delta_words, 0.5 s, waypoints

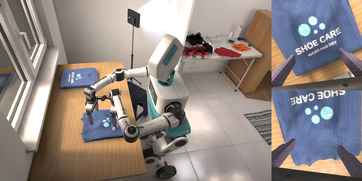R -265 1101 884, 0 100 1, -16 1 -99, 121. L -95 1100 868, 0 100 0, 17 0 99, 123. Base. Camera 1951, 3 68 73, 100 -5 0

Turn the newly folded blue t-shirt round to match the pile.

R right 14 down 24 near 14 ccw 16 open 5 L right 21 down 24 away 27 ccw 16 open 3 B500500500
